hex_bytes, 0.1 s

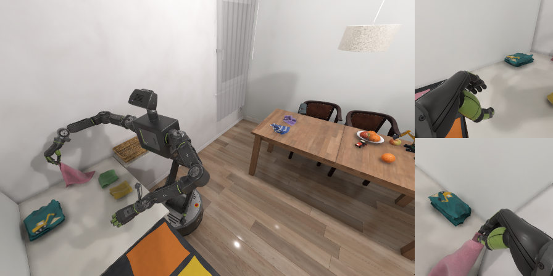R -1109 756 809, -3 98 -19, -50 -18 -85, 0, tips 16 40 125, 21 53 126, 3 49 126, -12 47 121, -28 49 109. L -507 844 460, -51 82 26, 73 24 64, 49, tips 15 -15 125, 21 -78 125, 4 -79 126, -13 -80 122, -27 -81 110. Base. Camera 1774, -2 58 81, 100 4 0

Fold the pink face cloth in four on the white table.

83387F7647A685E7E9FFF8008008008008008008008008008008008008008008008167DC81F7D187C7CC81B800800800800800800800800800800800800800800800800800800
